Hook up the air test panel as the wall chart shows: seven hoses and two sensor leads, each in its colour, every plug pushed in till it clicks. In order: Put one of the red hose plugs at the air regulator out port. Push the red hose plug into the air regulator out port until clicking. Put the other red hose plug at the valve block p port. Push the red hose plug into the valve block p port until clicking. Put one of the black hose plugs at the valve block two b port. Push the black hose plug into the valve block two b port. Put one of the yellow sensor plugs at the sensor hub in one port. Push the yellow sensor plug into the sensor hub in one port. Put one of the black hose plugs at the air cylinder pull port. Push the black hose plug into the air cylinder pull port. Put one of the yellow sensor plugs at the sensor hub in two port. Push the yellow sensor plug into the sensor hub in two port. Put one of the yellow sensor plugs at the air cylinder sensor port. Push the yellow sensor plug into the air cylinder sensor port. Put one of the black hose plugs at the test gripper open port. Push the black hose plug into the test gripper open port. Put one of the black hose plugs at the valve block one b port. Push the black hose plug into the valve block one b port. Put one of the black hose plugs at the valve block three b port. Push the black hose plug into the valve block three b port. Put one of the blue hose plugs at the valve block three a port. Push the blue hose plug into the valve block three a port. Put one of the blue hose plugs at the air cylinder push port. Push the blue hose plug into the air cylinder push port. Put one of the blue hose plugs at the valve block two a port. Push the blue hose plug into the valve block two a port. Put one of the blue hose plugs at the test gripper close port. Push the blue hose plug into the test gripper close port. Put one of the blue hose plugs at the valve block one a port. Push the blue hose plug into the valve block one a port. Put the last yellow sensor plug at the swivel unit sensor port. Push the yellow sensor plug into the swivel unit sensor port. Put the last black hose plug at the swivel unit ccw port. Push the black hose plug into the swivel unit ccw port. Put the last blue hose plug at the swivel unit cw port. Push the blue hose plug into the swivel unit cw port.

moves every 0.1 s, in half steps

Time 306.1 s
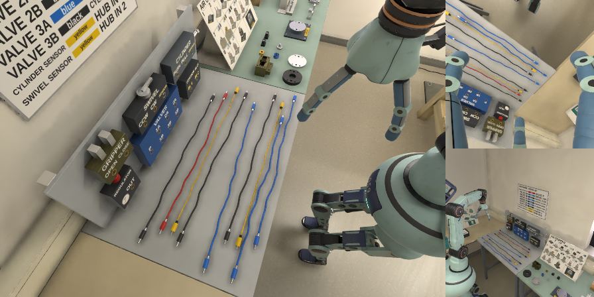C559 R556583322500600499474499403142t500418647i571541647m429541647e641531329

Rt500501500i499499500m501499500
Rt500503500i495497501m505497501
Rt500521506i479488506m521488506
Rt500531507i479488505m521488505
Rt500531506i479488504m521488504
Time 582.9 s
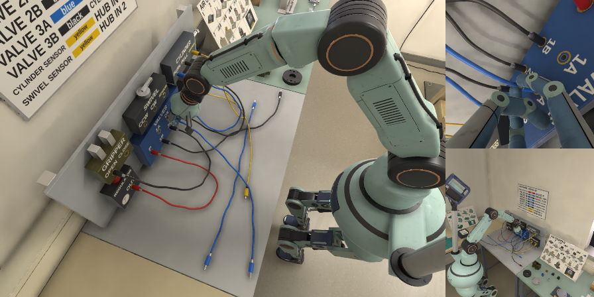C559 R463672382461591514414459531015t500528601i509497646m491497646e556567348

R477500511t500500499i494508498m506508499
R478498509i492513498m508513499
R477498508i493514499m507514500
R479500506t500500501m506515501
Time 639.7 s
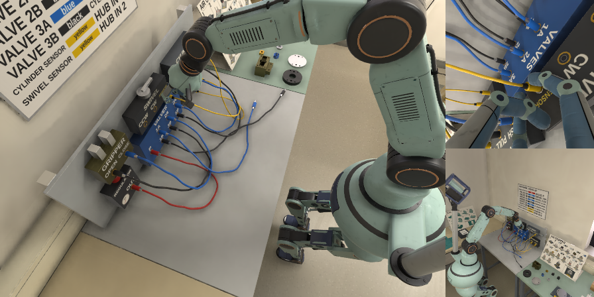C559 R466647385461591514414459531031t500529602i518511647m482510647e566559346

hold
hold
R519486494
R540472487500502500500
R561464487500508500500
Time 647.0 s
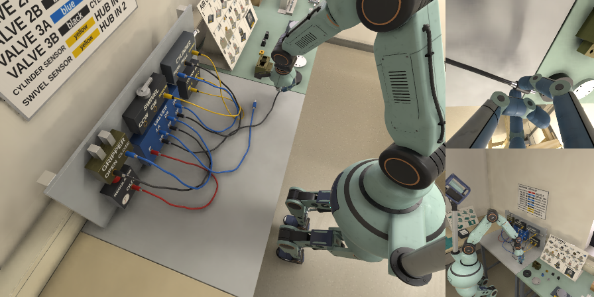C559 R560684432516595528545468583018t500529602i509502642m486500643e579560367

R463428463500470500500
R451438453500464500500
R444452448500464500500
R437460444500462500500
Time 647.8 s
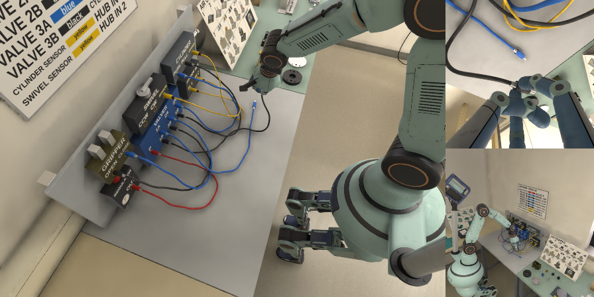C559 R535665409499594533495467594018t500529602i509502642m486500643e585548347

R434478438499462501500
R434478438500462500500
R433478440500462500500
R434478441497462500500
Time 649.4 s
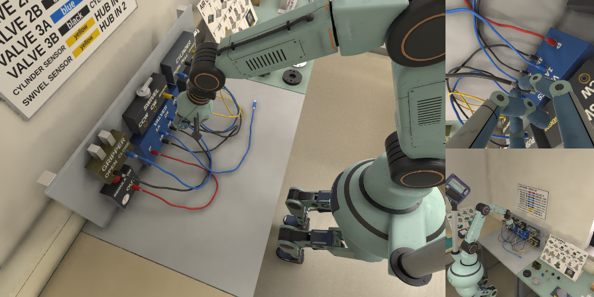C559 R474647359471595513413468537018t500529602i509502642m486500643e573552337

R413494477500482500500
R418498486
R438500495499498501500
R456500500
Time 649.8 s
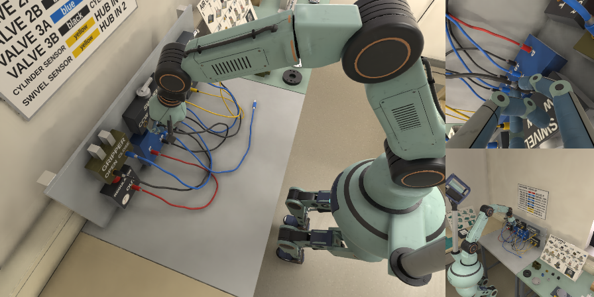C559 R459647356470595511411469532018t500529602i509502642m486500643e560561337

R479500501
hold
R500500500
hold
hold
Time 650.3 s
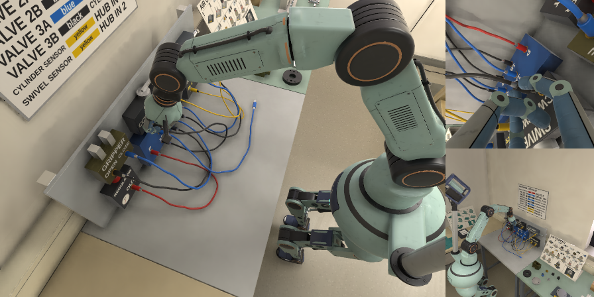C559 R457647356470595511411468532018t500529602i509502642m486500643e558563337

R497500500500494500500
R493500498499488499500
R493502498500486497500
R496502498500488497500
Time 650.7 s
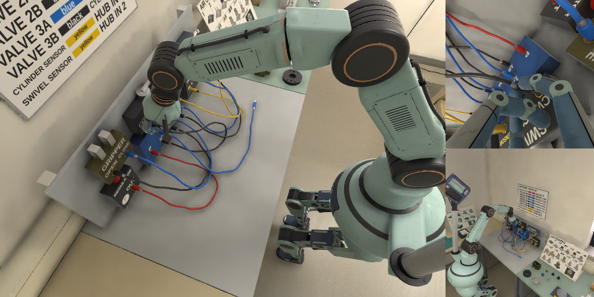C559 R456647356470595508408469525018t500529602i509502642m486500643e557564338

R499500499
hold
hold
R497500503
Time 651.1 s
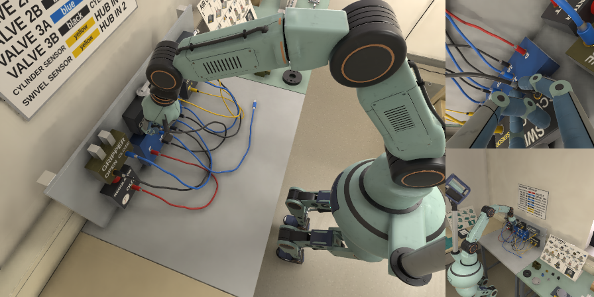C559 R456647356470595507408470523018t500529602i509502642m486500643e557564338

R494500503
R491502503
R490502504
R488500505
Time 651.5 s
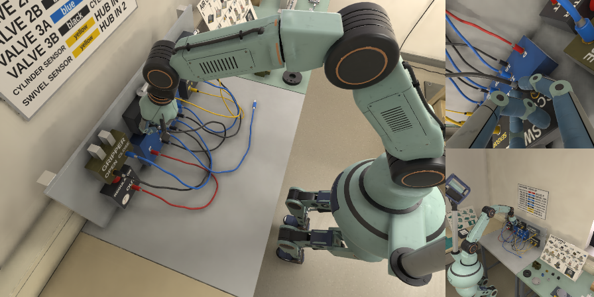C559 R454647356471595507408470523018t500529602i509502642m486500643e555566338

R490500504
R490500504500500503500
R490500504503500506500
R491500503503500509500
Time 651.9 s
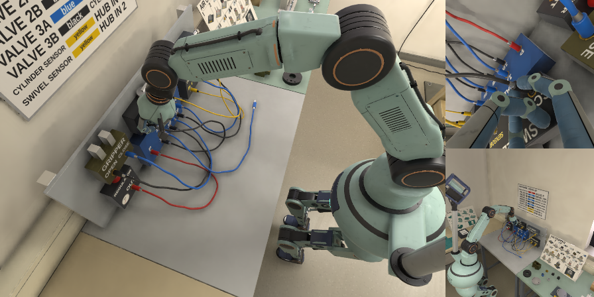C559 R452647357468594508408467523018t500529602i509499641m486498642e555566338

R491500503502500511500
R496500501502500511500
R503500500502500511500
R506502497503500509500
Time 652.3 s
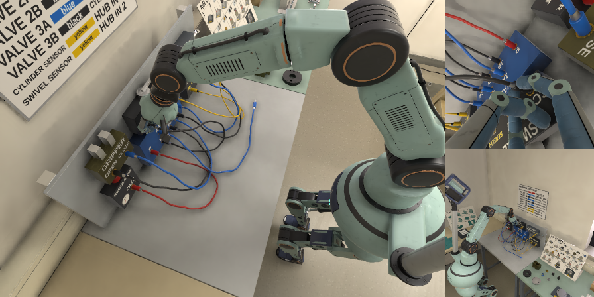C559 R452647357461592510411460522018t500529602i509499641m486498642e557564338

hold
hold
Ri490499495m508502497
Ri508505499m492505498
hold
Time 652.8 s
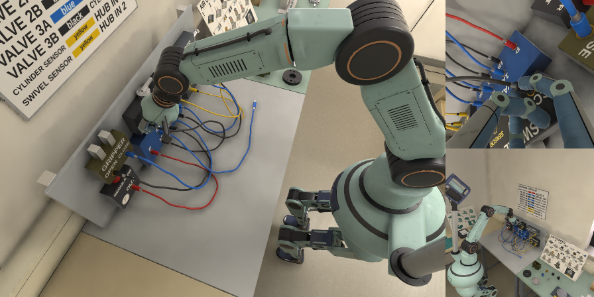C559 R452648357460591510412459522019t500529602i509501641m484500642e558563338

Rt500499499i509504499m492505498
Rt500499498i510506503m495505502
Ri504505505m502504504
Ri499503504m506502503
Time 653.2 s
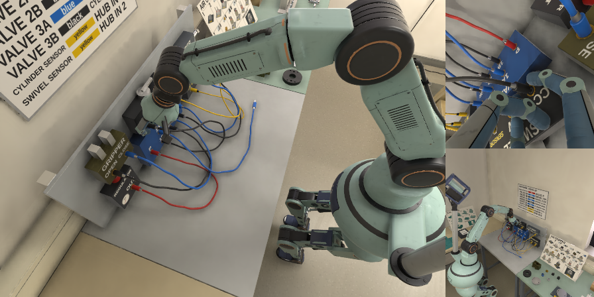C559 R452648357460591510412459522032t500528600i520509644m479508643e558563338

Rt500500501i497501503m506502503
Rm503501503
Ri499500501m501501502
Rt500501501m501501501
Rm502501501
R503500500m503502501
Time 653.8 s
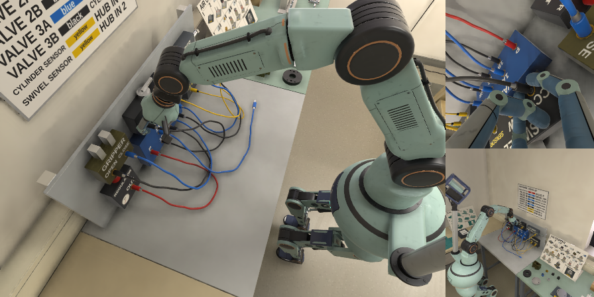C559 R452648357460591510412459522029t500528602i517509646m483509647e558563338

R511502498500510500500
R523504495501520501500m503501499
R521502494501514501500m502499497
R516500496500506500500m500498498
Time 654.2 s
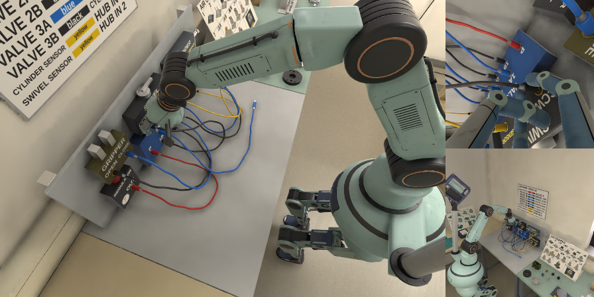C559 R456648356460591514414458530028t500529602i517509646m486511647e561560336

R508502500m497498499
Rm497499501
hold
Rm500501501
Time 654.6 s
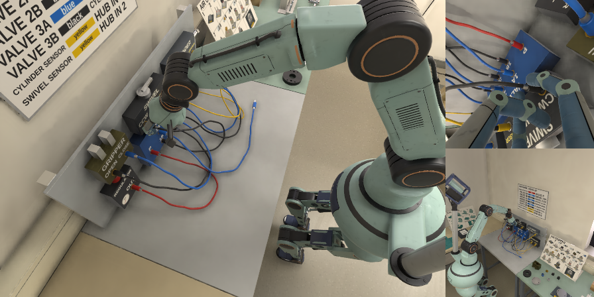C559 R457648356461591514414458531029t500529602i517509646m483509646e562560336

Ri491496501m509496501
Ri490495500m510495500
Ri490495498m510494498
Ri491495497
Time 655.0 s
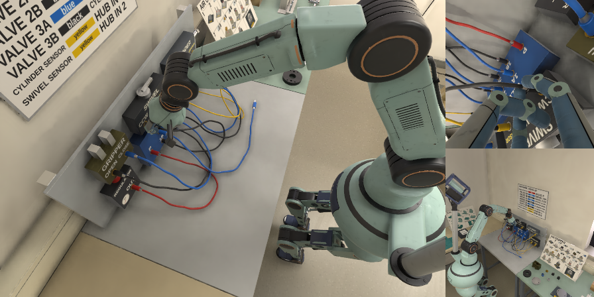C559 R457648356461591514414458531019t500529602i511505647m490506647e562560336

Ri487494495m510495496
R501500499i486494494m514493493
Ri484493492m516493492
Rt500499499i482493490m518493490
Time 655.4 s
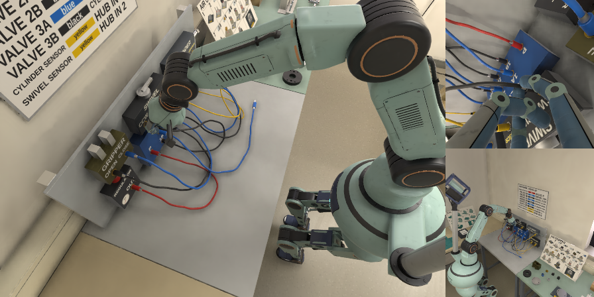C559 R457648356461591514414458531016t500529602i509504647m490504648e562560336

Ri480494488m520494488
Ri480495488m521495488
hold
hold
R499498501
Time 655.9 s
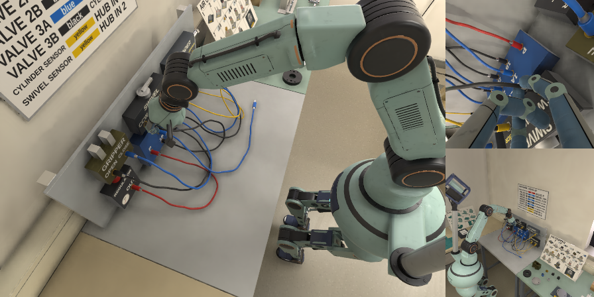C559 R456648356461591514414458531015t500528601i508503647m490503647e562560336

R491498503
R486498505
R481498506
R480498508
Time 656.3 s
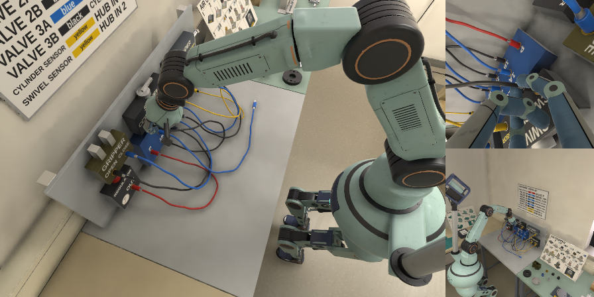C559 R455648357461591514414459531015t500528601i509498645m491498646e560562337

R478498509t500500499i494509499m507509499
R480500508i493514500m508513499
R479500506i494514500
R481500506i492514500m509513499
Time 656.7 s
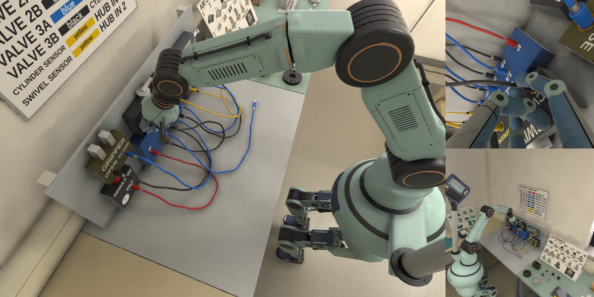C559 R452647358462591514414459531016t500528600i510497645m491497644e558563337

R481500506t500500501i492513501
Ri491513501m509513501
hold
R491500505
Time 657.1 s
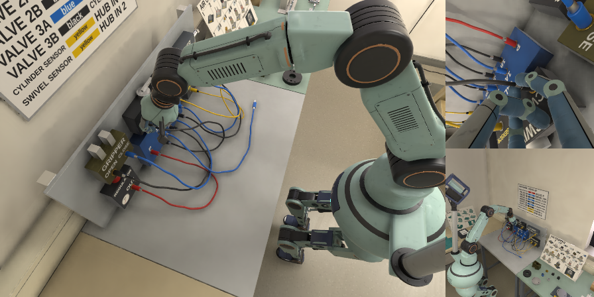C559 R452647358462591514414459531016t500528601i510496645m491496645e557564337

R500502500
R510502496
R517502495
R513500496
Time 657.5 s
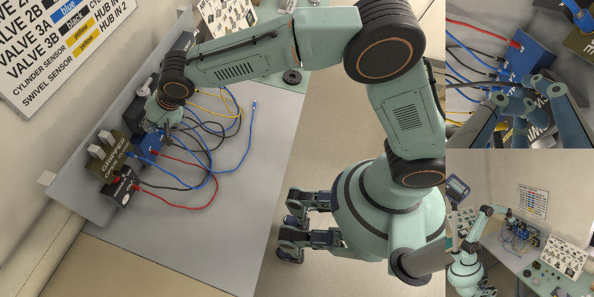C559 R456647357461591514414459531019t500528601i511507649m492508648e560561336

R504500499t500500499i491497495m506496495
Ri489493493m507491494
Rm507491494
Rt500500501i490496494
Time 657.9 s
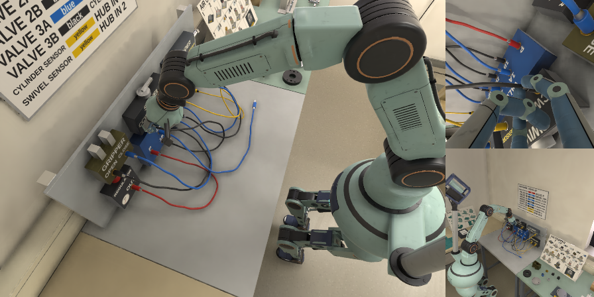C559 R455647357461591514414458531017t500528600i510505647m491505647e561561336

Ri505504499m491504500
Rt500501502i508506499m492505499
Ri508506499m492506499
Ri508505501m494505501
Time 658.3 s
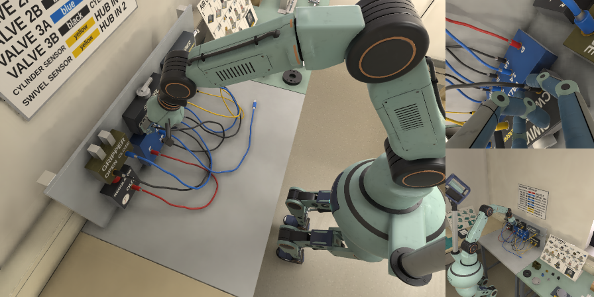C559 R456647357461591514414458531029t500529603i517511646m483509646e561560336

Rt500500499i503501501m497502501
Rt500499498m499501501
Ri499499500m501500500
hold
hold
Rt500500501
Rt500501502
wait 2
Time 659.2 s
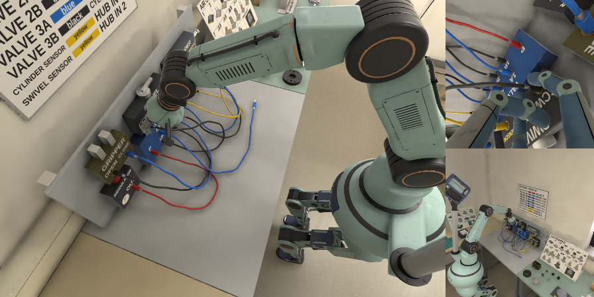C559 R456647357461591514414458531032t500529603i519511647m482511647e561560336

R517486495
R539472489
R563462488500508500500
R579460497499516499500
